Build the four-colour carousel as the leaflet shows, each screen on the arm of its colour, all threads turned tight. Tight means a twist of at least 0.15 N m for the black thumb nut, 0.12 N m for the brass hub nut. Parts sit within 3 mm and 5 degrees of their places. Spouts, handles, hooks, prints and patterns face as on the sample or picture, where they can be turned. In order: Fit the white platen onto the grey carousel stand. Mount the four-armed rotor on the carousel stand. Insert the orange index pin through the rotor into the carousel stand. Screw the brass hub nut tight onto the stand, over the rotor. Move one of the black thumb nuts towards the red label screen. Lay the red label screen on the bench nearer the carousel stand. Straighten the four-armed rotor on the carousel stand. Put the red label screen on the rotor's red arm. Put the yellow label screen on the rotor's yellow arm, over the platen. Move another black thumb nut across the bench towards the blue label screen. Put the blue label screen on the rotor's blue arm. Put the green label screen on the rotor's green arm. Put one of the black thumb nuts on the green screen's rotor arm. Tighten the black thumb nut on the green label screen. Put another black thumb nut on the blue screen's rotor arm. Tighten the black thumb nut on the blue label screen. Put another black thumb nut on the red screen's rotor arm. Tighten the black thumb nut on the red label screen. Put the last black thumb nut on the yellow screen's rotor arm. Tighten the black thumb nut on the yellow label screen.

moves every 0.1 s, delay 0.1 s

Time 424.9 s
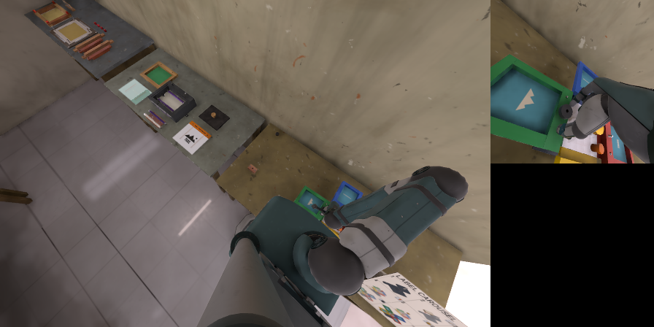C568 R613741275497599490578509561029t515516625i515576625m506544574e623604277

hold
hold
hold
R489501503500496500500
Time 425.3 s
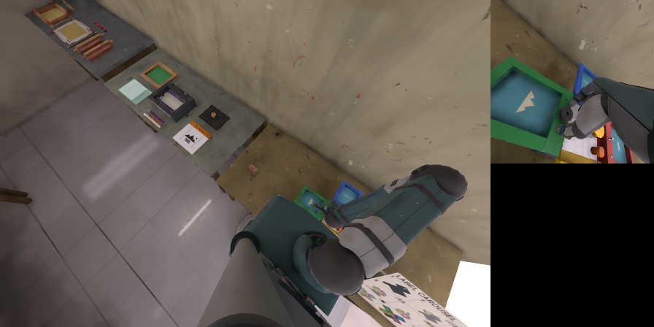C568 R613741275497599490578509562029t515516625i515577625m506544574e622604278

R482500503500495500500
R496500490500502500500
R513500479500509500500
R514500491500505500500
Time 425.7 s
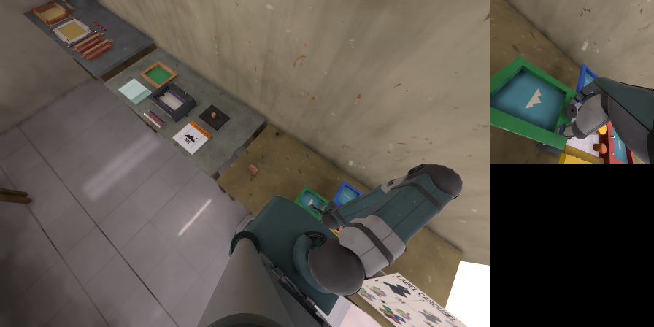C568 R611741273497599490578509561030t515516625i515579626m506544574e623605278

R504500511500497500500
R490500517500493500500
R482500510500494500500
R496500490500502500500
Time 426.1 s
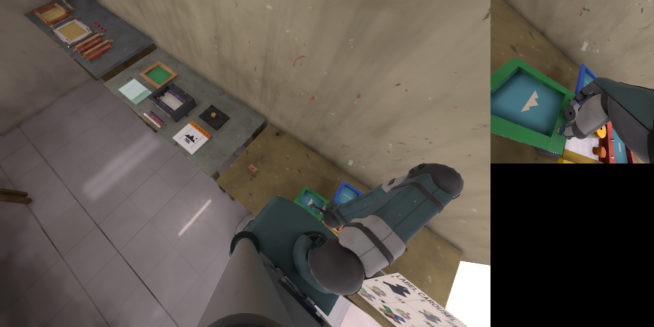C568 R610741275497599490576509564029t515516625i515577626m506544574e622604279

R514500478500509500500
R515500491500505500500
R504500512500497500500
R489500517500493500500
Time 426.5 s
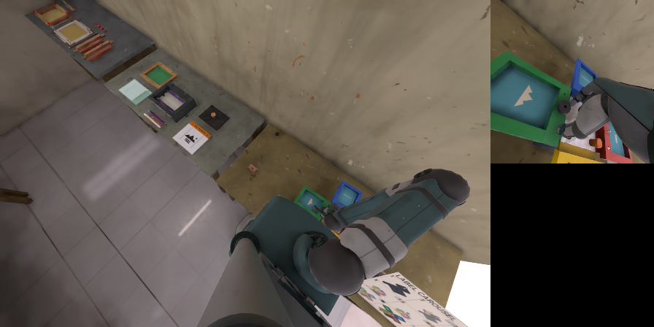C568 R612741273497599490579509560029t515516625i515578626m506544574e624605276

R482500509500494500500
R497500490500502500500
R514500478500510500500
R514500492500505500500
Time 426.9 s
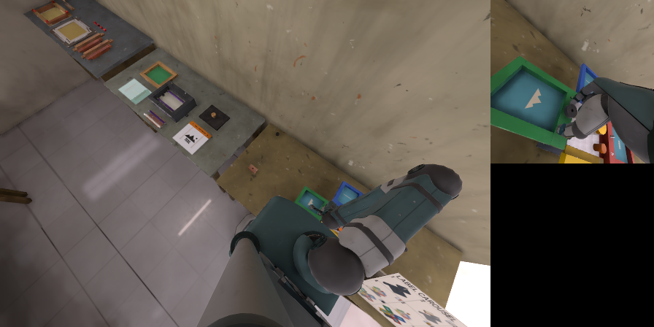C568 R611741273497599490578509562030t515516625i515579626m506544574e622605279

R504500512500497500500
R489500517500493500500
R482499509500494500500
R497499490500502500500
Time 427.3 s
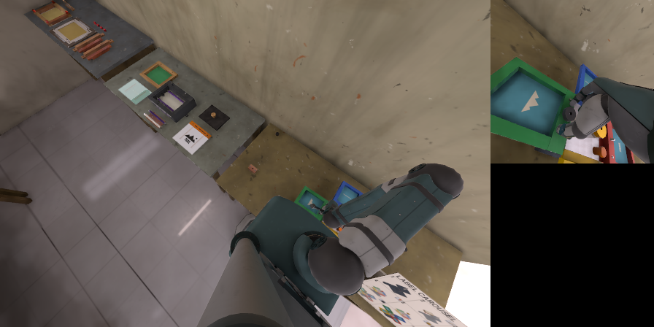C568 R609741275497599490576509565029t515516625i515577626m506544574e621605280

R514500478500510500500
R514501492500505500500
R504500512500497500500
R489500517500493500500
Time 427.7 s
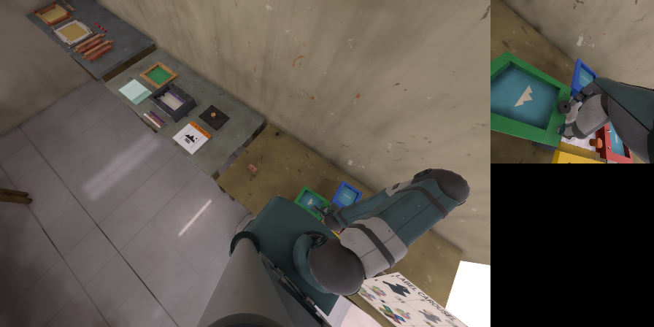C568 R612741273497599490579509560029t515516625i515578626m506544574e624605276

R482500509500494500500
R497500490500502500500
R514500478500509500500
R514500492500505500500
